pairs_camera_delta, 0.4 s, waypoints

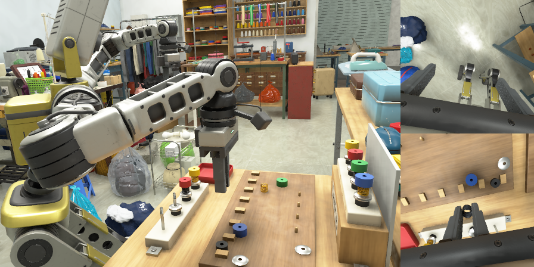R 43 98 643, 6 96 27, -32 27 -91, 17. L -109 -182 1261, 5 96 27, 38 23 -89, 110. Base. Camera 377, -6 -96 -27

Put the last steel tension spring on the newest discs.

R: position x=-81 y=-1 z=+34 rotation rx=+0.4 ry=-0.1 rz=+0.4 grip=-17 | L: position x=+0 y=+0 z=+0 | base forward=+0 left=+0 turn_left=+0.0
